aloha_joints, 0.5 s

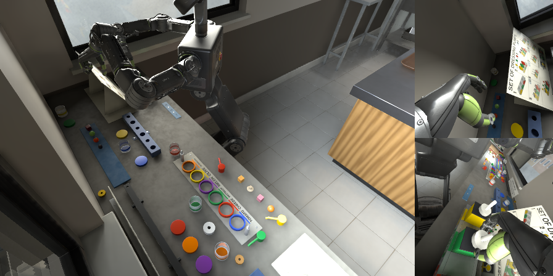R joints 86 20 -81 74 120 -86 -76, 461 -9 147, 1 2 -100, -64 77 1, 44, tips 15 17 125, 23 76 126, 6 76 125, -10 40 66, -21 39 60. L joints 142 73 -108 114 92 -85 40, 422 335 345, 1 0 -100, -100 0 -1, 59, tips 15 -10 124, 24 -84 126, 7 -84 125, -10 -40 66, -21 -39 59. Torso joints 455. Base. Camera -284 1176 962, 15 -67 -73, -97 -23 1
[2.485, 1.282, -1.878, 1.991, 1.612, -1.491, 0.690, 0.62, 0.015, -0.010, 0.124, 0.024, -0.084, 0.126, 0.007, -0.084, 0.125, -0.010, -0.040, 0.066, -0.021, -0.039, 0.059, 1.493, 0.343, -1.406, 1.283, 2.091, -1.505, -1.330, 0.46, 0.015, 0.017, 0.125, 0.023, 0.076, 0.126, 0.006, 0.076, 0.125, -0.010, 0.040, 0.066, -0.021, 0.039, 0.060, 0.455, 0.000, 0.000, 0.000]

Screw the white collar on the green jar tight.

[2.485, 1.283, -1.878, 1.990, 1.612, -1.491, 0.689, 0.61, 0.015, -0.010, 0.124, 0.024, -0.085, 0.126, 0.007, -0.084, 0.125, -0.010, -0.040, 0.066, -0.022, -0.039, 0.059, 1.495, 0.341, -1.408, 1.282, 2.089, -1.506, -1.328, 0.26, 0.016, 0.044, 0.118, 0.022, 0.061, 0.122, 0.005, 0.061, 0.121, -0.009, 0.040, 0.061, -0.020, 0.040, 0.054, 0.455, 0.000, 0.000, 0.000]
